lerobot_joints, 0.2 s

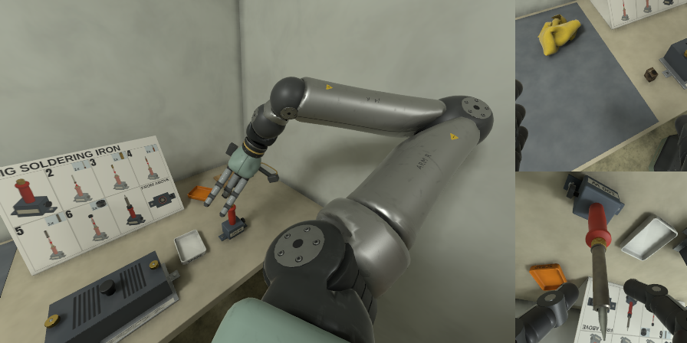R joints 58 130 -34 138 -64 28 27, 335 -459 186, 46 6 -89, -10 99 2, 39, tips 0 -29 145, 23 101 131, 0 27 147, -23 101 130. L joints 88 65 -47 103 -82 21 168, 568 256 268, 42 -62 -67, -84 -53 -4, 126, tips 0 76 145, 23 -74 147, 0 -74 147, -23 -74 147. Torso joints 541. Base. Head -67 31. Camera 88 -83 511, 34 -79 -52, -92 -40 0
{"right_j1.pos": 57.8, "right_j2.pos": 130.3, "right_j3.pos": -34.0, "right_j4.pos": 137.6, "right_j5.pos": -63.5, "right_j6.pos": 27.7, "right_j7.pos": 27.0, "right_grip.pos": 31, "right_thumb_x.pos": 0.0, "right_thumb_y.pos": -28.8, "right_thumb_z.pos": 144.8, "right_index_x.pos": 23.0, "right_index_y.pos": 100.6, "right_index_z.pos": 131.0, "right_middle_x.pos": 0.0, "right_middle_y.pos": 27.5, "right_middle_z.pos": 146.7, "right_ring_x.pos": -23.0, "right_ring_y.pos": 101.3, "right_ring_z.pos": 130.4, "left_j1.pos": 87.6, "left_j2.pos": 65.4, "left_j3.pos": -46.7, "left_j4.pos": 103.0, "left_j5.pos": -82.4, "left_j6.pos": 20.8, "left_j7.pos": 168.3, "left_grip.pos": 100, "left_thumb_x.pos": 0.0, "left_thumb_y.pos": 75.8, "left_thumb_z.pos": 144.9, "left_index_x.pos": 23.0, "left_index_y.pos": -74.1, "left_index_z.pos": 146.5, "left_middle_x.pos": 0.0, "left_middle_y.pos": -74.1, "left_middle_z.pos": 146.5, "left_ring_x.pos": -23.0, "left_ring_y.pos": -74.1, "left_ring_z.pos": 146.5, "t1.pos": 540.6, "forward.pos": 0.0, "left.pos": 0.0, "turn_left.pos": 0.0, "pan.pos": -66.6, "tilt.pos": 31.1}

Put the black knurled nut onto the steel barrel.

{"right_j1.pos": 55.2, "right_j2.pos": 131.0, "right_j3.pos": -27.5, "right_j4.pos": 134.3, "right_j5.pos": -65.7, "right_j6.pos": 32.5, "right_j7.pos": 26.7, "right_grip.pos": 31, "right_thumb_x.pos": 0.0, "right_thumb_y.pos": -28.8, "right_thumb_z.pos": 144.7, "right_index_x.pos": 23.0, "right_index_y.pos": 103.1, "right_index_z.pos": 128.3, "right_middle_x.pos": 0.0, "right_middle_y.pos": 27.6, "right_middle_z.pos": 146.6, "right_ring_x.pos": -23.0, "right_ring_y.pos": 101.9, "right_ring_z.pos": 129.9, "left_j1.pos": 87.6, "left_j2.pos": 65.4, "left_j3.pos": -46.6, "left_j4.pos": 103.0, "left_j5.pos": -82.4, "left_j6.pos": 20.8, "left_j7.pos": 168.3, "left_grip.pos": 100, "left_thumb_x.pos": 0.0, "left_thumb_y.pos": 75.8, "left_thumb_z.pos": 144.9, "left_index_x.pos": 23.0, "left_index_y.pos": -74.1, "left_index_z.pos": 146.5, "left_middle_x.pos": 0.0, "left_middle_y.pos": -74.1, "left_middle_z.pos": 146.5, "left_ring_x.pos": -23.0, "left_ring_y.pos": -74.1, "left_ring_z.pos": 146.5, "t1.pos": 540.7, "forward.pos": 0.0, "left.pos": 0.0, "turn_left.pos": 0.0, "pan.pos": -66.6, "tilt.pos": 31.1}
